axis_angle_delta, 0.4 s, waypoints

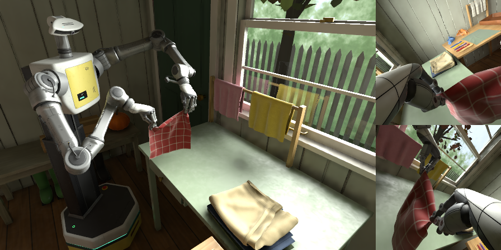R 541 -79 1058, 25 5 -97, 95 18 26, 0, tips 20 57 130, 29 59 137, 5 41 130, -11 46 128. L 684 79 1086, -2 -16 -99, -74 67 -9, 0, tips 18 -46 135, 27 -54 136, 6 -52 135, -11 -51 132. Base. Camera 977 -1031 1598, -22 86 -46, 97 24 -2

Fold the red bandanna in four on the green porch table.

right position: 0.2 -0.2 -2.5; rotation: -0.11 0.19 -0.98 0.8; thumb: 0.3 2.7 -1.8; index: -1.2 -3.1 -1.5; middle: 0.0 -0.2 -0.1; ring: 0.0 0.0 0.0
left position: 0.3 0.0 -2.2; rotation: 0.33 -0.91 0.27 1.4; thumb: 0.5 -4.1 -2.4; index: -0.9 2.5 -1.3; middle: -0.1 1.3 -0.7
base: 0.0 0.0 0.0
